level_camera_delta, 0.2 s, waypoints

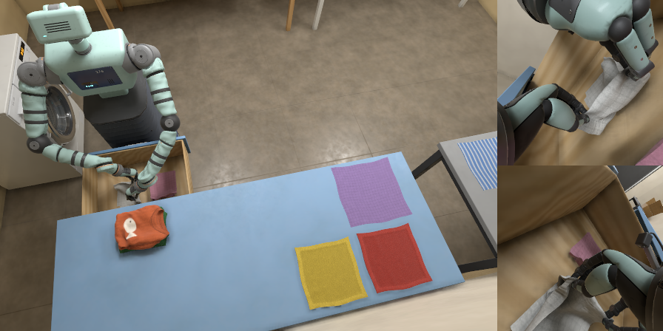R -611 1484 618, -9 98 -16, 97 12 20, 0, tips 12 36 103, 19 45 104, 4 48 105. L -586 1484 513, -7 98 -17, 96 12 26, 0, tips 13 -36 103, 16 -48 105, 4 -45 103. Base. Camera 2147, 0 90 43, 100 0 0

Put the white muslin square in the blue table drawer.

R515512504500500502501t505528484i497483491m500490495 L514513503499499502500t504472484i501519491m500506497 B500500500
